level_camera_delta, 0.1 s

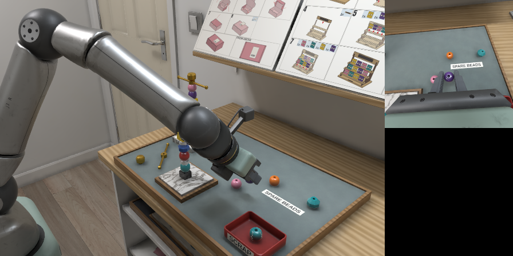R 114 443 640, 51 77 40, 62 0 -79, 25. Camera 525, -2 44 90, 100 4 0

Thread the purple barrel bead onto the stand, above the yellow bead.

R479453503500500500477
